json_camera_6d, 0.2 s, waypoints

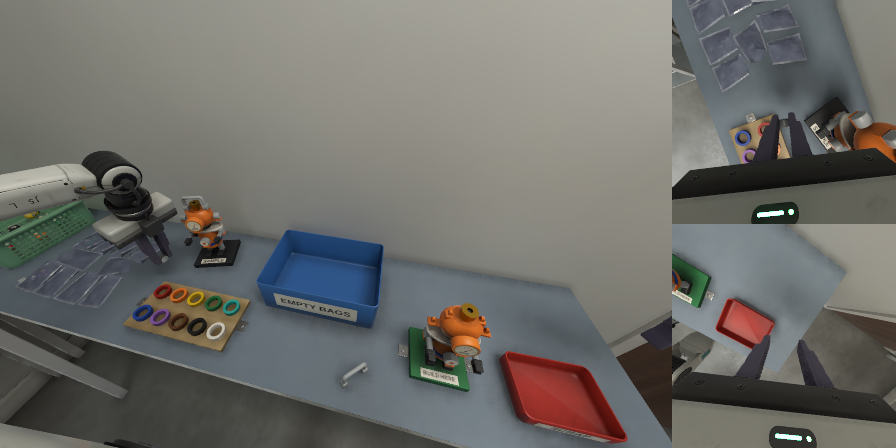R 519 170 344, 0 77 64, 98 -11 14, 51. L -451 82 578, -23 66 71, 42 -59 69, 17. Base. Head 13 40. Camera 529, 0 -77 -64
{"right": {"position": [0.519, 0.170, 0.344], "rotation": [-0.177, -0.634, 0.753, 0.984, -0.111, 0.138], "gripper": 0.051}, "left": {"position": [-0.451, 0.082, 0.578], "rotation": [-0.879, -0.456, 0.140, 0.417, -0.592, 0.689], "gripper": 0.017}, "base": [0.000, 0.000, 0.000], "head": [0.230, 0.699]}

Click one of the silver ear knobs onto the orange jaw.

{"right": {"position": [0.518, 0.169, 0.344], "rotation": [-0.175, -0.644, 0.745, 0.984, -0.116, 0.132], "gripper": 0.051}, "left": {"position": [-0.332, 0.079, 0.531], "rotation": [-0.581, -0.685, 0.439, 0.801, -0.389, 0.454], "gripper": 0.007}, "base": [0.000, 0.000, 0.000], "head": [0.230, 0.699]}
